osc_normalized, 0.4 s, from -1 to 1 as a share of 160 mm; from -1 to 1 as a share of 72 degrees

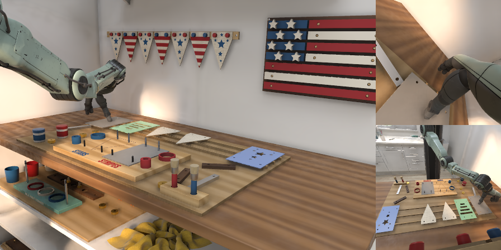R 486 684 44, 13 20 -97, -44 89 13, 115, tips 18 -13 147, 31 125 149, 8 125 150, -14 48 79. Base. Camera 159 -825 380, 45 86 -24, 89 -45 2

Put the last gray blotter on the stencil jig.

[0.050, -0.113, 0.070, -0.053, 0.011, -0.010, -1.00, 0.002, 0.002, -0.002, 0.000, 0.000, 0.000, 0.000, 0.000, 0.000, 0.000, 0.000, 0.000, 0.000, 0.000, 0.000]
